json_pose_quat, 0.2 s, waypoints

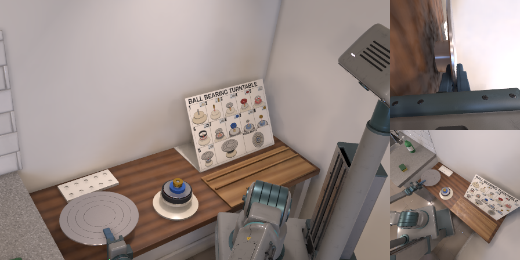R 508 -54 60, 45 -89 -5, 2 -4 100, 6. Base. Camera 326 865 1060, -4 -84 -54, -99 -2 10
{"arm": {"position": [0.508, -0.054, 0.060], "rotation": [0.672, 0.703, 0.167, 0.162], "gripper": 0.006}, "base": [0.000, 0.000, 0.000]}

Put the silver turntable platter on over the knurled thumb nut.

{"arm": {"position": [0.503, -0.057, 0.104], "rotation": [0.694, 0.687, 0.151, 0.156], "gripper": 0.000}}
